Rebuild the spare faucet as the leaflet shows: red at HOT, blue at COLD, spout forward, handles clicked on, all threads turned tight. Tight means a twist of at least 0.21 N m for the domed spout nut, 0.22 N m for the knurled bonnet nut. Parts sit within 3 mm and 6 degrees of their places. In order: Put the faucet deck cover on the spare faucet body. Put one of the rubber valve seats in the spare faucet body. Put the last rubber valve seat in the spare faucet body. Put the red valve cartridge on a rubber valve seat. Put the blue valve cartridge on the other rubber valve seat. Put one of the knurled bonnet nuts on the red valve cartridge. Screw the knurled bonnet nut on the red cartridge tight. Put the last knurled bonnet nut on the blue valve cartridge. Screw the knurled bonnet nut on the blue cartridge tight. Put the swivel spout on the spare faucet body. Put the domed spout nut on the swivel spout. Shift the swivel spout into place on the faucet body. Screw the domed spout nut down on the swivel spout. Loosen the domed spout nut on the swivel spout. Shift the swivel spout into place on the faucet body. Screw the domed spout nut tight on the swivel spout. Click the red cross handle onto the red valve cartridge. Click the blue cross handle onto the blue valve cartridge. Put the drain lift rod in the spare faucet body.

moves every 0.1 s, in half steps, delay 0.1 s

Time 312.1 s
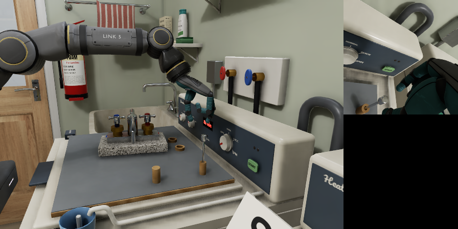C514 R518539403500600501594501467020t513517604i513561605m506536562e416497388

R514518492498498499500
hold
hold
hold
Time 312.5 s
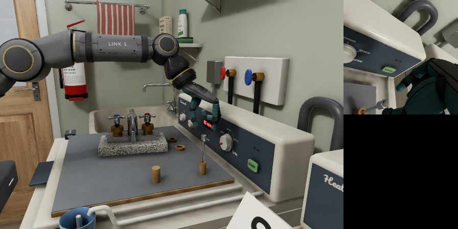C514 R520542401500600500595500468020t513517604i513561605m506536562e419501387

hold
hold
hold
R498500499
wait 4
